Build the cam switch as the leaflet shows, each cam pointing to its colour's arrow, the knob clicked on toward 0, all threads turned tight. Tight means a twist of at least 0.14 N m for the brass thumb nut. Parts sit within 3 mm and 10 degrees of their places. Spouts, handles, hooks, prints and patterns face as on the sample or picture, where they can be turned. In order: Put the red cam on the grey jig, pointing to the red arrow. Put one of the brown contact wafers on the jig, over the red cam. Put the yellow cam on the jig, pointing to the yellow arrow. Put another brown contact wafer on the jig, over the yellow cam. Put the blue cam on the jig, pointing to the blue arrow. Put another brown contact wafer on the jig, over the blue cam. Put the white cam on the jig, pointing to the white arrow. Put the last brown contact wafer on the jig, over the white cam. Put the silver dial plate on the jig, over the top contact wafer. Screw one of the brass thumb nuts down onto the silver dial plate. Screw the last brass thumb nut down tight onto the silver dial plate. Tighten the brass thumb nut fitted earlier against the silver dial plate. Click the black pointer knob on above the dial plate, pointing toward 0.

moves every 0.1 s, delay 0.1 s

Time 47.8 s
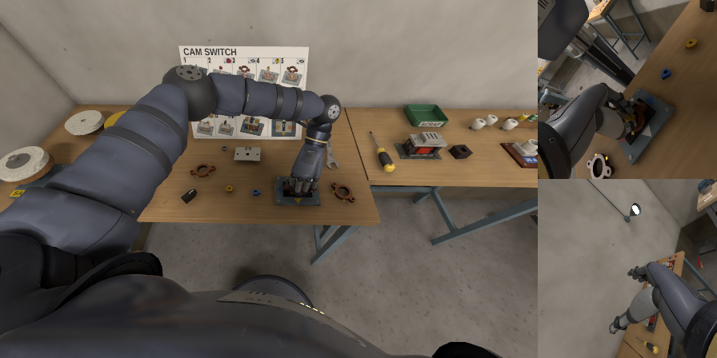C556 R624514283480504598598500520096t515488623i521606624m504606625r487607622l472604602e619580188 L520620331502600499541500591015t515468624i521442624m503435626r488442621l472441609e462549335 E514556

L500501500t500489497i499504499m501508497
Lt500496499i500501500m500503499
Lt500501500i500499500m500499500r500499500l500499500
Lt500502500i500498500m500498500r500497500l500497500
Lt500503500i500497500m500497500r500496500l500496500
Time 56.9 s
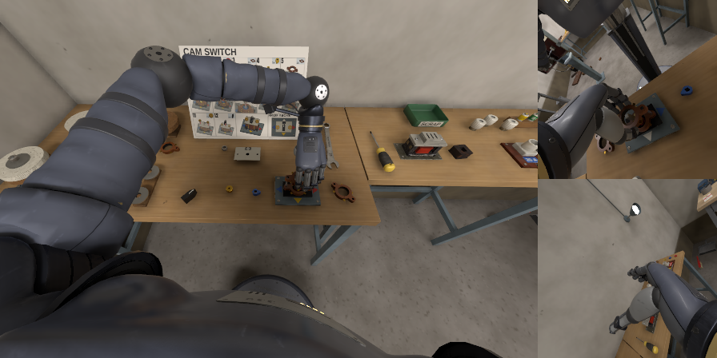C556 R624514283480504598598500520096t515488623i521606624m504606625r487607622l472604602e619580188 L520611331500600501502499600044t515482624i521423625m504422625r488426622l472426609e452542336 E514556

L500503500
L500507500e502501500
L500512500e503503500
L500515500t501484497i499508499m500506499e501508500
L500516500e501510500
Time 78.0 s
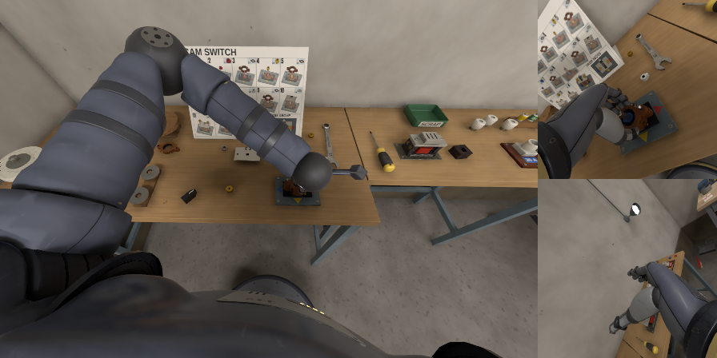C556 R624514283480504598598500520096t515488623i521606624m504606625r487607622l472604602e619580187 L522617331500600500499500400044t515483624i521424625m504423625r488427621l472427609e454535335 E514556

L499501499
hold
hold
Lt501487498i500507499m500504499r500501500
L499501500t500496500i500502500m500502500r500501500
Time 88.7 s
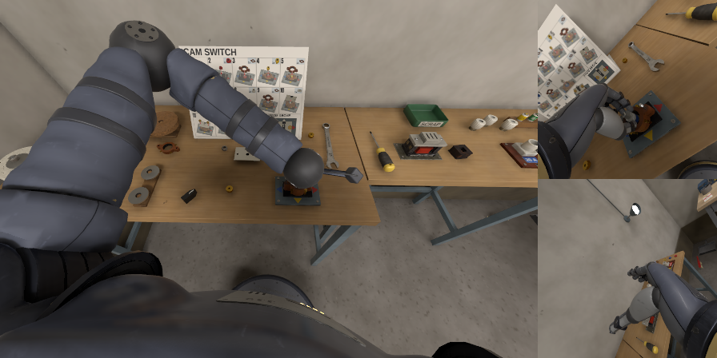C556 R624514283480504598598500520096t515488623i521606624m504606625r487607622l472604602e619580188 L521614331499600502484501401017t515470624i521437626m503439626r488444621l472442609e450534336 E514556

Lt500512500i499489499m501487499r500485500l500488500
Lt500512500i499489499m501492499r500489500l500490500
Lt500509500i500495500r500493500l500491500
L500498500t500499500i500501500m500501500
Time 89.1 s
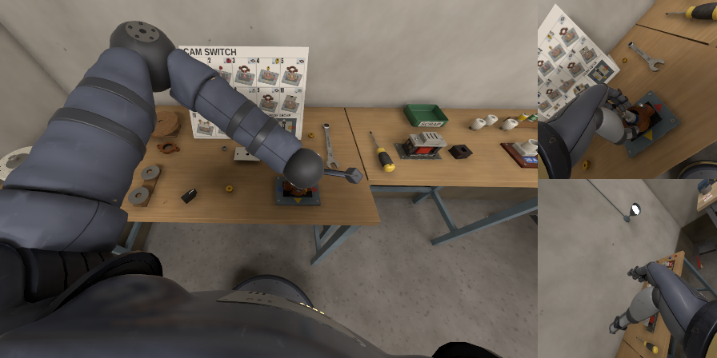C556 R624514283480504598598500520096t515488623i521606624m504606625r487607622l472604602e619580187 L521615331499600502484501401041t515482624i520425625m504427625r488429621l472429609e450534336 E514556

L500492500t500496500e499492499
L500485500t500495500e497486498
L500479500
L500477500
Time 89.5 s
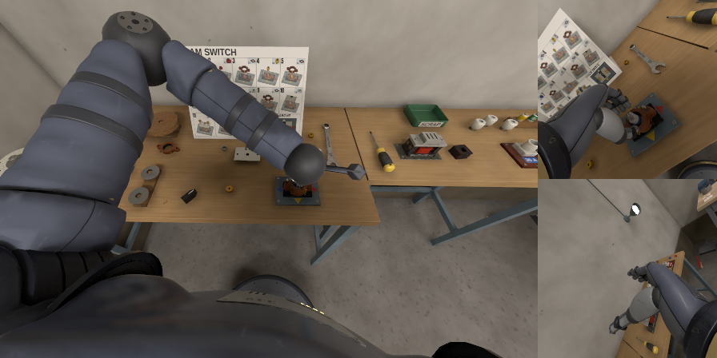C556 R624514283480504598598500520096t515488623i521606624m504606625r487607622l472604602e619580187 L521610331499600502484501401037t515479624i520427625m504428625r488428622l472425609e450531335 E514556

L499479500
L499485500
L500493500
L500498500
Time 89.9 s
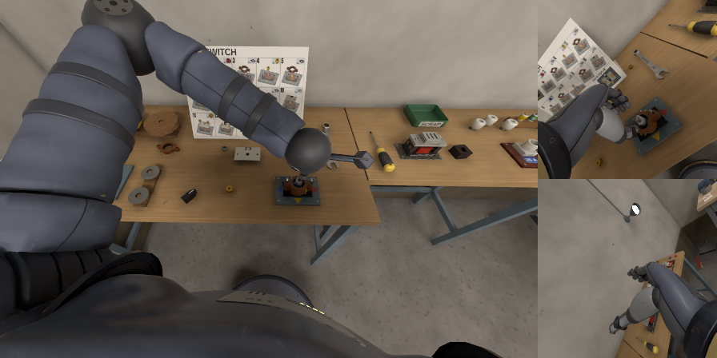C556 R624514283480504598598500520096t515488623i521606624m504606625r487607622l472604602e619580188 L521602331499600502484502401036t515479624i520427625m504428625r488428622l472425609e447526334 E514556

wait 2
Li501500501
Lt500505501i501494502m500497501r500502499l501501500
Lt499516502i501484502m500487502r500516491l502508498
Lt500526501i502473500m501476502r501529473l506529486
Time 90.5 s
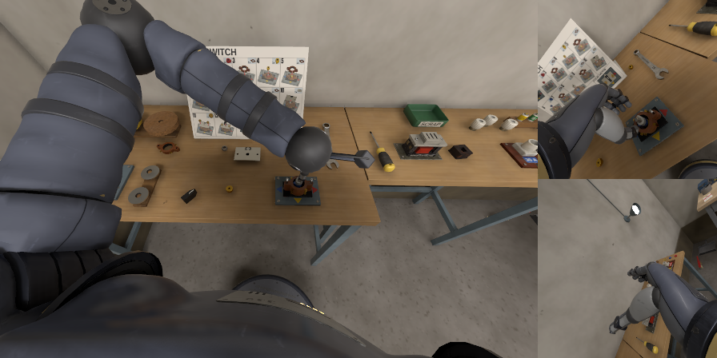C556 R624514283480504598598500520096t515488623i521606624m504606625r487607622l472604602e619580188 L521602331499600502484501401042t515482625i521423627m504426626r488429621l473426609e447526334 E514556

Lt500527498i502475498m502472500r502528455l506535467
Li502485497m502480498r502514457l504524457
Lt500508498r500501477l501507470
Lr500499492l500499484
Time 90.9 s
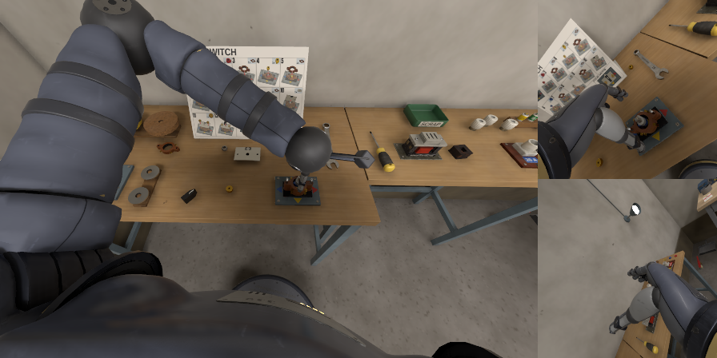C556 R624514283480504598598500520096t515488623i521606624m504606625r487607622l472604602e619580188 L521602331499600502484501401096t515510624i524395625m506396626r490460571l479463569e447526334 E514556

Lr500500498l500499495
L499498501i500501500r501500498l500499497
L497492503500499500500
L492487508502496499500t500499500r500500499
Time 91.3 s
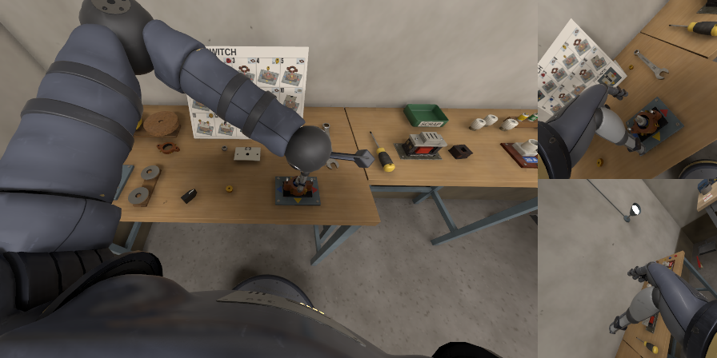C556 R624514283480504598598500520096t515488623i521606624m504606625r487607622l472604602e619580188 L521602331499600502484501401096t515512623i524395624m506394625r490459567l478461560e447525334 E514556

L481485517505491498500e485489496
L470487524510487497500
L460490530515483496500
L454492532518481493500
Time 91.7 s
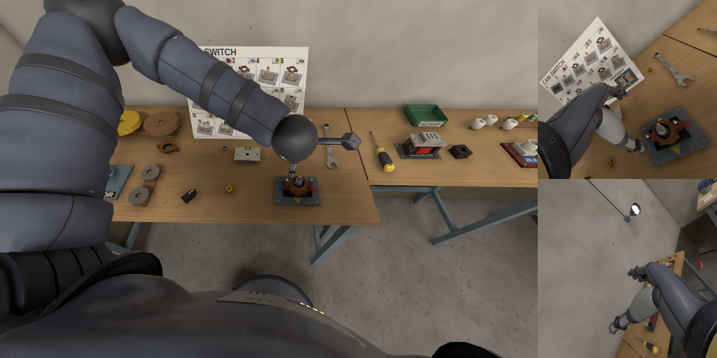C556 R624514283480504598598500520096t515488623i521606624m504606625r487607622l472604602e619580188 L511596340501599513500513401096t515511623i524395624m506394625r490460566l478461560e440522333 E514556

L450495531520481491500m500501500e469504497
L448498529520481490500e469507496
L447499528518482489500e465511494
L447501526515482489500e460514493
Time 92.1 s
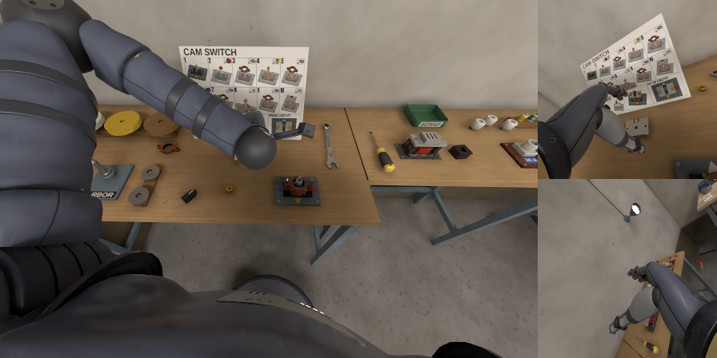C556 R624514283480504598598500520096t515488623i521606624m504606625r487607622l472604602e619580187 L490593355507591541531537412096t515511623i524395624m506395625r490460566l478461560e427524331 E514556

L446502525511483488500e454522487
L445503523507483488500e445530481
L443504522502483489500e445529475
L442504521497483490500
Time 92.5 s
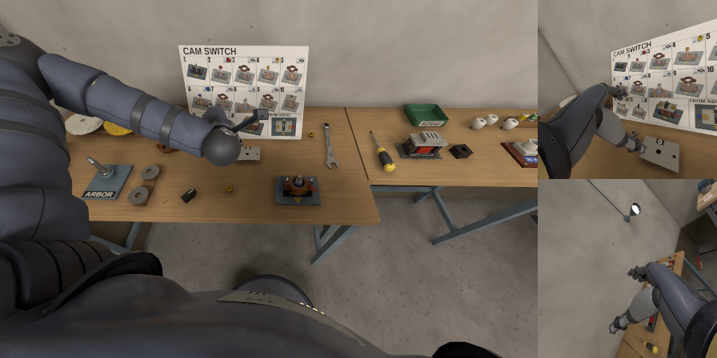C556 R624514283480504598598500520096t515488623i521606624m504606625r487607622l472604602e619580188 L466594366510582556559540430096t515511623i524395624m506395625r490460566l478461560e406533325 E514556

L443506519492483491500
L443507517487483492500
L443508515483483494500e475500474
L443510514480482496500e483497481
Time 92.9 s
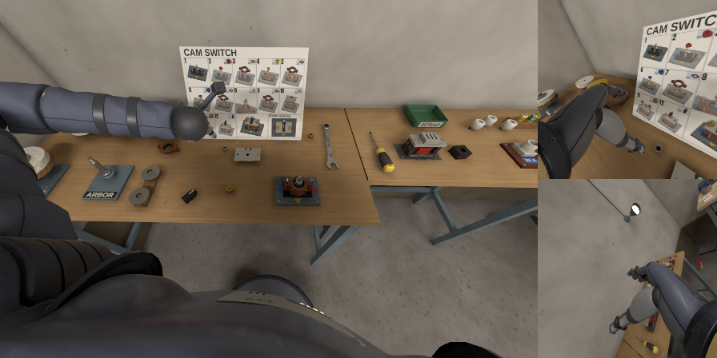C556 R624515283480504598598500520096t515488623i521606624m504606625r487607622l472604602e618580187 L441598374508589545579522443096t515511623i524395624m506395625r490460566l478461560e386539312 E514556

L444513512478481497500e492499490
L446517510478481498500e496502496
L450520507480482500500e502502503
L458524504483484501500e506502507
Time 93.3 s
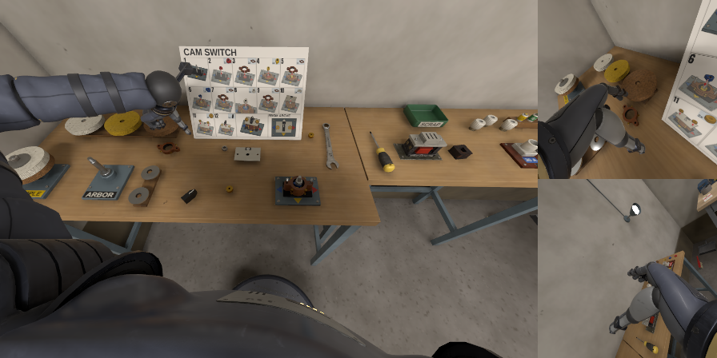C556 R624514283480504598598500520096t515488623i521606624m504606625r487607622l472604602e619580187 L417605378503599516593503464096t515511623i524395624m506395625r490460566l478461560e381539307 E514556

L470526501488486501500
L481524500493489501500
L491520500497494501500
L497515500499497501500
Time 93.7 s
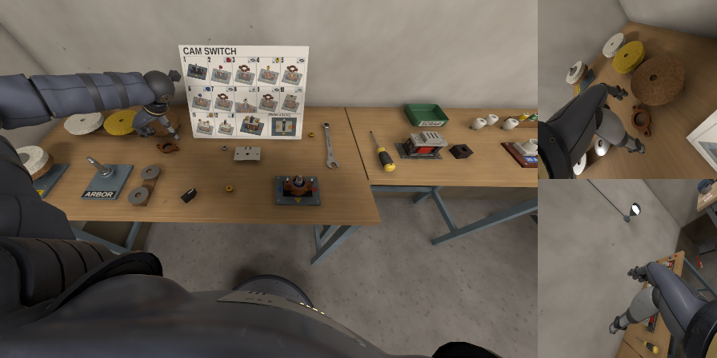C556 R624514283480504598598500520096t515488623i521606624m504606625r487607622l472604602e619579188 L405614378501600500598499481096t515511623i524395624m506395625r490460566l478461560e384540310 E514556

hold
hold
hold
hold
L500500500
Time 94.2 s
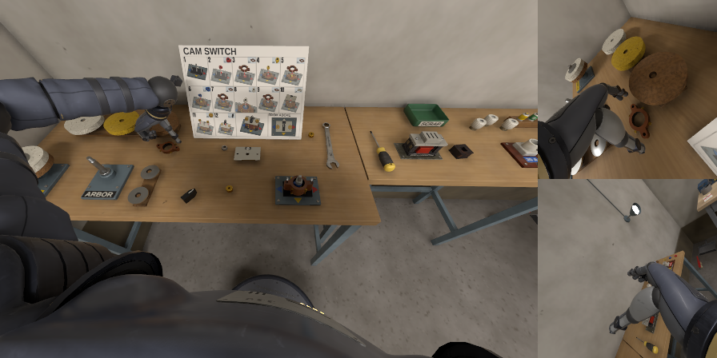C556 R624514283480504598598500520096t515488623i521606624m504606625r487607622l472604602e619579188 L404617378500600500599500483096t515511623i524395624m506395625r490460566l478461560e385542311 E514556

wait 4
L500504500
L500508500
L500512500
L500516500500499500500
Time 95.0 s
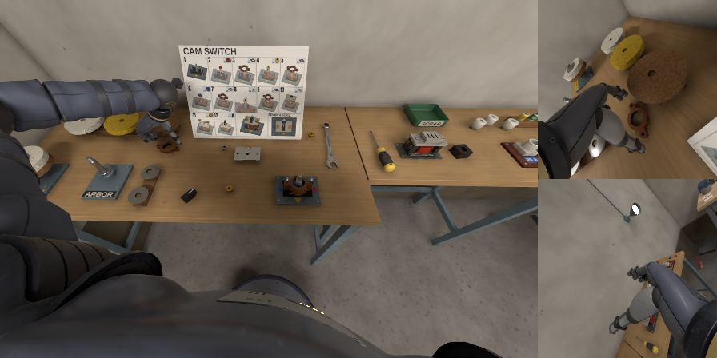C556 R624514283480504598598500520096t515488623i521606624m504606625r487607622l472604602e619579188 L404619378500600500599500483096t515511623i524395624m506395625r490460566l478461560e386542312 E514556

L499517500
L500515500t500491501i500507501m500504500
L500510500t500485501i500516501m500512500
L500506500t500492501m500512500
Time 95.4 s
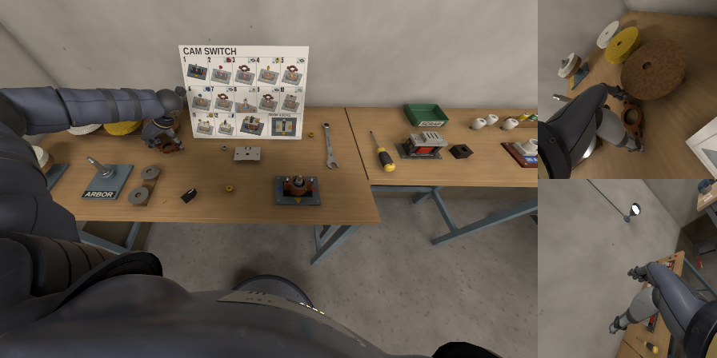C556 R624514283480504598598500520096t515488623i521606624m504606625r487607622l472604602e619579188 L404626378500600500599500484092t515506624i524400625m506398625r490460566l478461560e387545313 E514556

Lt500497500i500501500m500510500
Lt500492501i499498500m500501500r500500499l501500499
Lt500484501i499501501m500502501r500500497l501500497
Lt500479501i499507501m500505501
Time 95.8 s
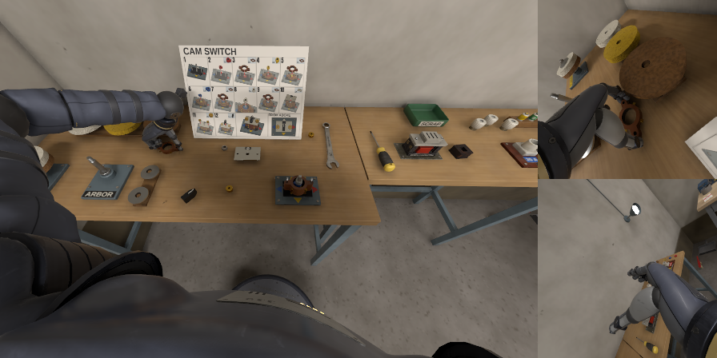C556 R624514283480504598598500520096t515488623i521606624m504606625r487607622l472604602e619579188 L404627378500600500599500484081t515500624i524406625m506403625r490460566l479461559e387545314 E514556

Lt500483501i500508501m500508501r500500497l501500497
Lt501484500i499509500m501512500r500500497
Lm501513500r500500497l500500498
Lt500484500i499505501r500500497l500500498
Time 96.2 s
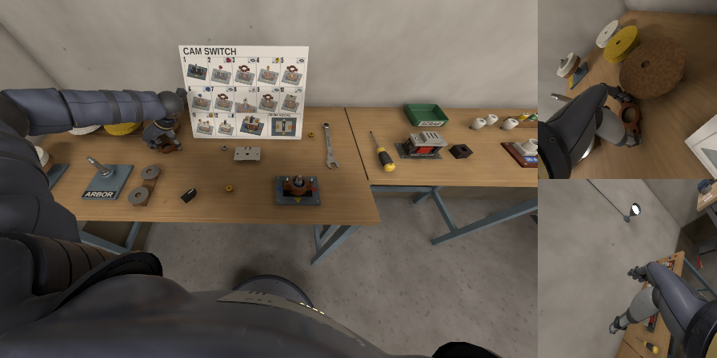C556 R624514283480504598598500520096t515488623i521606624m504606625r487607622l472604602e619579188 L404627378500600500599500484076t515497625i524410626m505401625r490460562l479460556e387545314 E514556

Lr500500497l500500498
hold
L499500500i498504500r500499497l500499498
L499493500
